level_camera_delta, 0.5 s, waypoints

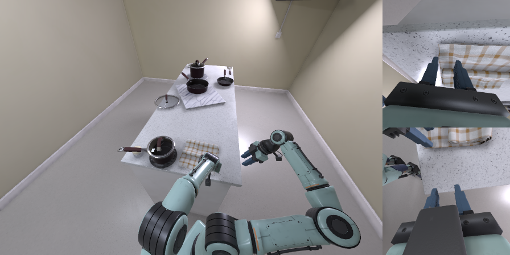R 294 615 381, -43 90 7, 16 0 99, 37. L 123 682 377, 19 90 38, -90 0 44, 36. Camera 1623, 0 69 72, 100 0 0

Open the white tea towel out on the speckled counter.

R500500500 L500525498499480500500
